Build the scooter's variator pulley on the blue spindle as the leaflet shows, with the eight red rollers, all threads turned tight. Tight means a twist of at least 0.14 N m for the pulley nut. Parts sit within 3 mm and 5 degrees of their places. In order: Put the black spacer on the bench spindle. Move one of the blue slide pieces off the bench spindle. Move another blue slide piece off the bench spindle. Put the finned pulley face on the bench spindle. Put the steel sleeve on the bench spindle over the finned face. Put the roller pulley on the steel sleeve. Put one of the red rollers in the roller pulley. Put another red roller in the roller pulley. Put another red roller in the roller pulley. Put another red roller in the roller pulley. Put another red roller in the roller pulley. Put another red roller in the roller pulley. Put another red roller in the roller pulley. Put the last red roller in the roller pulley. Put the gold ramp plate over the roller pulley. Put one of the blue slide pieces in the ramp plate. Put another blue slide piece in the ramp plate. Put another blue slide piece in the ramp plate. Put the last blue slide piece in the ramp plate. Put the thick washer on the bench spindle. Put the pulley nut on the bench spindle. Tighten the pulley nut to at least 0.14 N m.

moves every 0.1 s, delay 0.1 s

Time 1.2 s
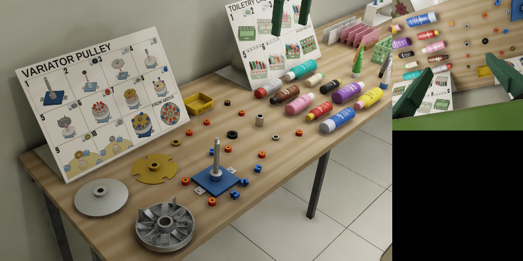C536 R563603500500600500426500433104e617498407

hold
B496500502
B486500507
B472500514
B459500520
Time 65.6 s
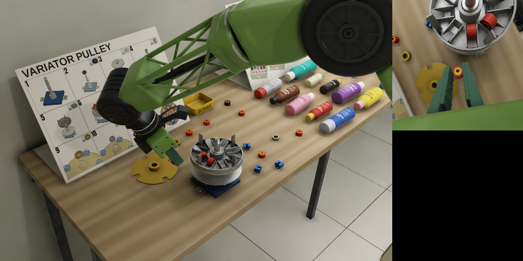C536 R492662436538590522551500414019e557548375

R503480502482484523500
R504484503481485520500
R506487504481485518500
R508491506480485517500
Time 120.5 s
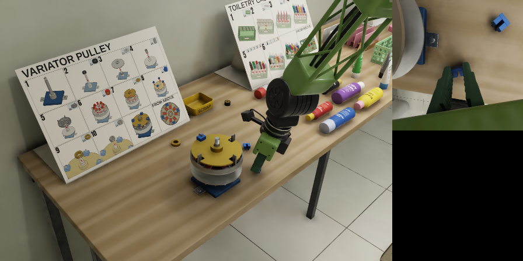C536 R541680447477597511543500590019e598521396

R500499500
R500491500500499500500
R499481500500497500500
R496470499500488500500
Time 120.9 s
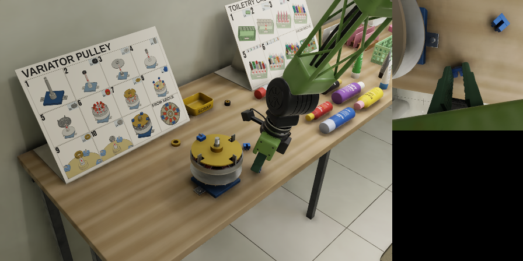C536 R540679447477597511543500590018e599521395

R492463499500477500500
R489460499500469500500
R488460498500466500500
R487462497499465500500
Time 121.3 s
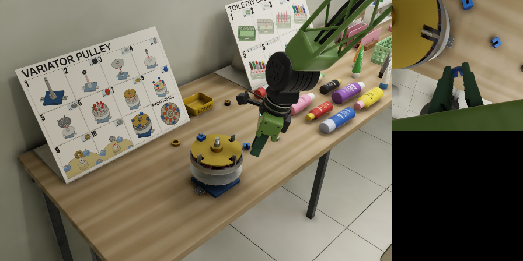C536 R538664447475597504514499599018e604514391

R486463497499464500500
R483469498500464500500
R480476498500466500500
R477489497499470500500
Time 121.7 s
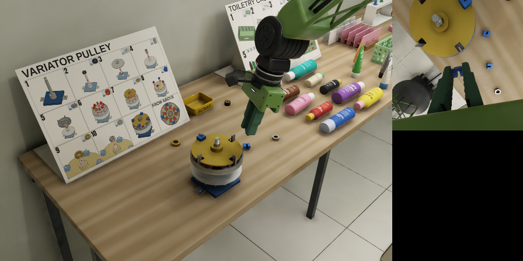C536 R531649446476597491463500593018e606511388

R478500497499477500500
R485509498500486500500
R494510499
R499507500
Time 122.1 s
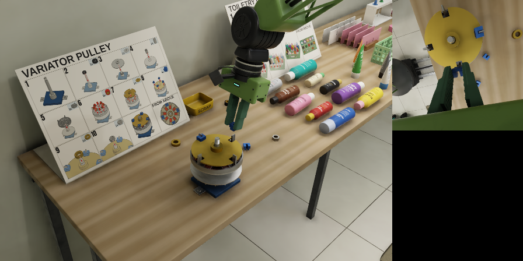C536 R523647445481597482433501574018e600516390

hold
hold
hold
R500502500
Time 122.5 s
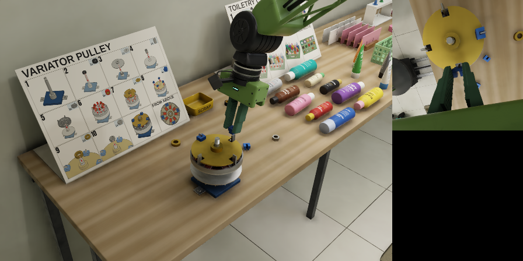C536 R523649445481597483433500574018e599517391

R499505500
R499507500500499500500
R500508500
R501509500
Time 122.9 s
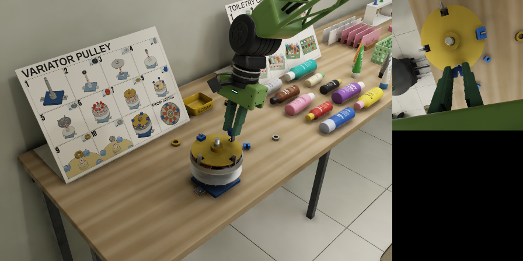C536 R522651445481597482432500573018e599518391

R501510500
R500509500
R500508500500500500510
R500505500500500500507
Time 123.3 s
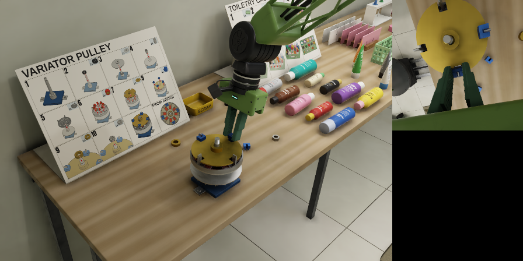C536 R523655445481597482432500573019e598520393

hold
hold
hold
hold
R500491501
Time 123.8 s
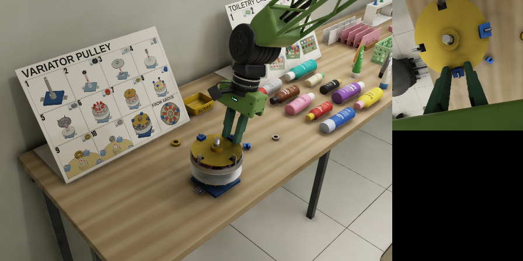C536 R523656445481597482432500574025e597520393

R502482504501498500500
R509483514502490498500
R515493525504481496500
R519510535507472495500
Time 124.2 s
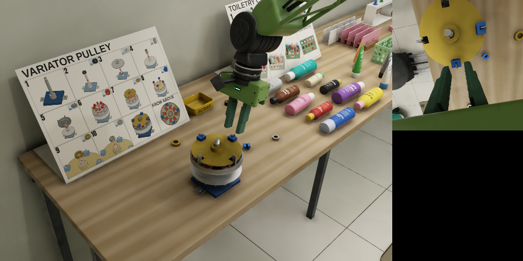C536 R525650449485597483425500566025e599519393

R522522537509465495500
R521536536510463496500
R518542532510465497500
R513541524509471498500
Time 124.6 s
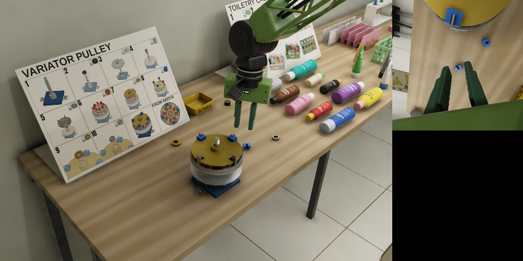C536 R534661464497600491403499522025e598526401

R509536517507478499500
R505527510505487500500
R502518504502494500500
R501508501
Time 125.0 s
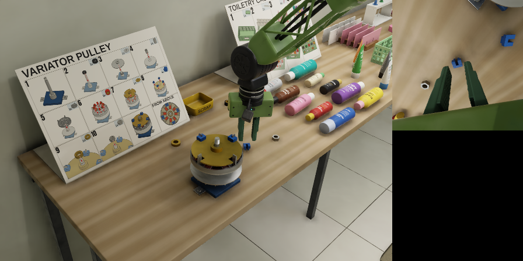C536 R537675470500600499400500495025e595533407

R500503500
hold
hold
R500506500
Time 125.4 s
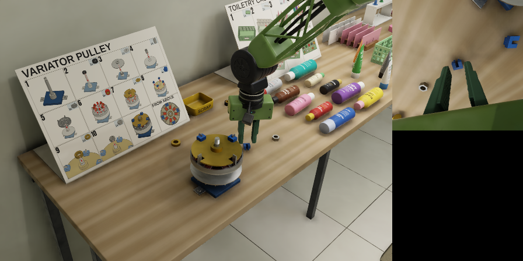C536 R537676470500600500400500494025e594534407

R500511500501499500500
R500513500
R500509500500500500500
R500505500
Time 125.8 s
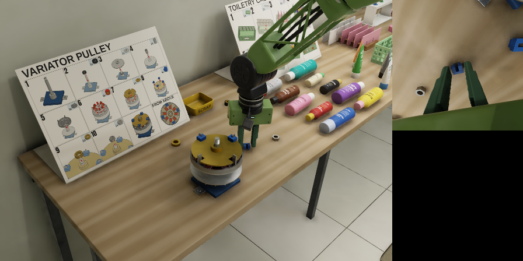C536 R537680470500600500400500493025e593536408

hold
R500499500500500500484
R500500500
hold
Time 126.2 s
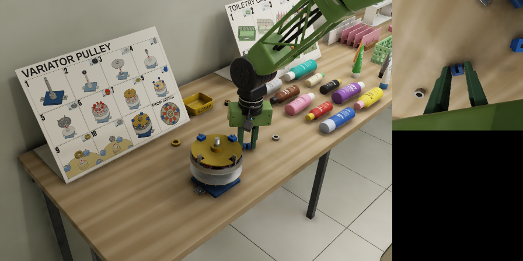C536 R537681470500600500400500493023e593537409

R500500500
hold
hold
R500498500
R500491500
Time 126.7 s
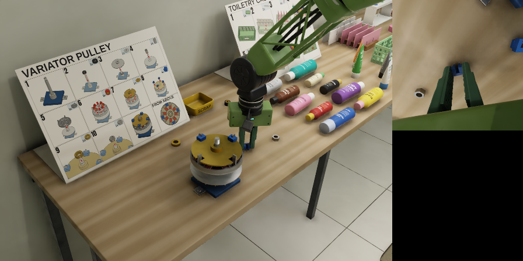C536 R538681470500600500400500493018e593537409

R499482498500499500500
R497470491500495500500
R495462483500490500500
R493457476500486500500
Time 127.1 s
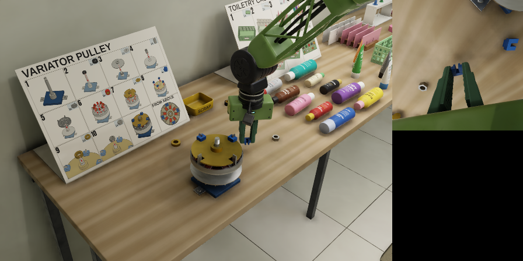C536 R537674469500600500400500490018e594533406

R491458472500485500500
R490459470500484500500
R490460468499483500500
R488466464499482499500
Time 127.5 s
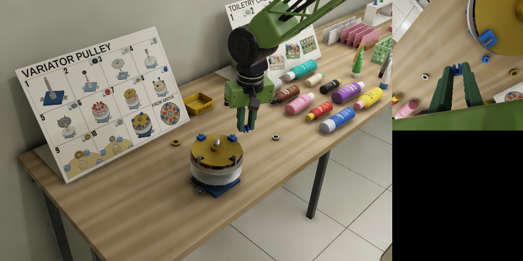C536 R533656458500600501405500469018e597520393

R487474459500482499500
R485486455500482500500
R486496455500483500500
R487506461499486500500
